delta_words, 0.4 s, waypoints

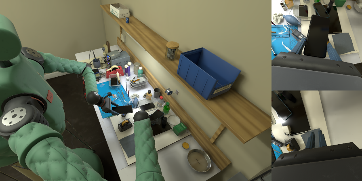R 84 865 493, 24 97 11, 37 1 -93, 14. L -136 888 711, 70 71 10, 13 1 -99, 73. Camera 1043, 0 70 72, 100 -1 0

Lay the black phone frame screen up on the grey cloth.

R right 73 up 4 near 97 tipaway 1 ccw 2 tipright 3 L right 35 down 14 near 121 cw 1 close 10
